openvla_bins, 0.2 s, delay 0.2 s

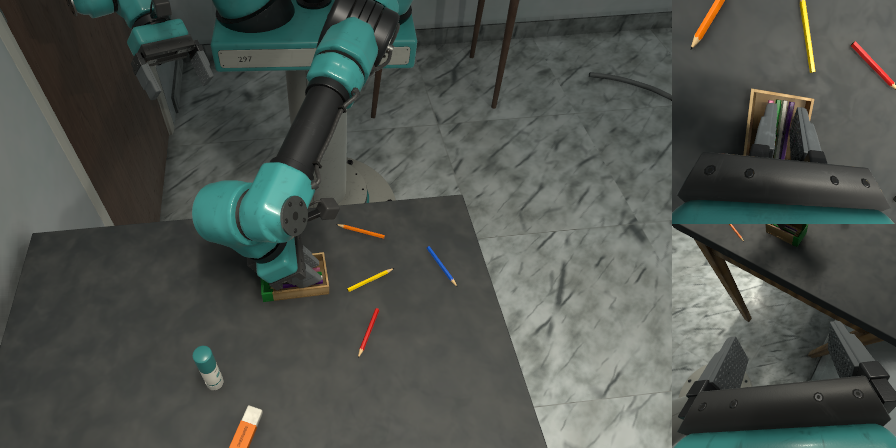R -277 -251 974, 44 90 5, -72 39 -57, 94. L -47 76 870, 49 48 73, 14 78 -61, 19. Camera 1564, -1 -61 -79

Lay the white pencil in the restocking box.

128 128 128 128 128 128 255 128 124 122 128 128 128 54
